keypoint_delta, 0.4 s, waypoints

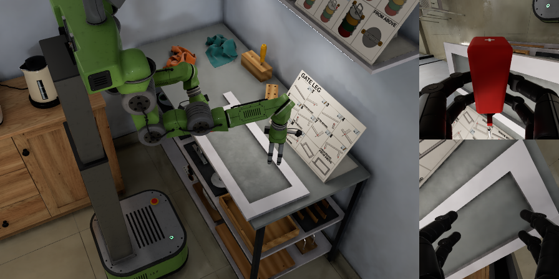R 256 1308 1156, 0 100 0, -16 0 -99, 94, tips 19 -55 147, 18 55 147, -18 55 146, -18 -55 147. L -19 1311 1299, 35 79 -50, -33 61 72, 34, tips 20 25 144, 18 -25 144, -18 -24 144, -18 26 145. Base. Camera 1463, -1 73 68, 100 1 0

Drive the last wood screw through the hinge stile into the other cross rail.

R500499500498501505499501496t500502500i500499500m500501500r500500500 L471514442496503509463531518t500455472i498558454m498557453r498441456 B500500500
